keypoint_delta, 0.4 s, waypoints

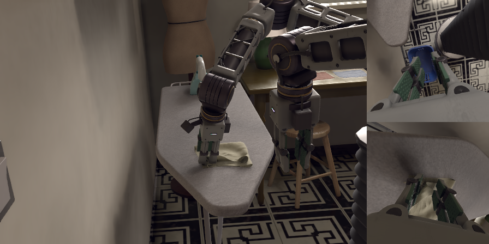R 32 503 1107, -13 90 41, -4 -42 91, 34. L 197 381 790, 3 98 19, 99 -6 12, 28. Camera 1415, -2 34 94, 100 7 0

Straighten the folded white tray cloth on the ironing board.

R500474502499500501499500501 L500500500
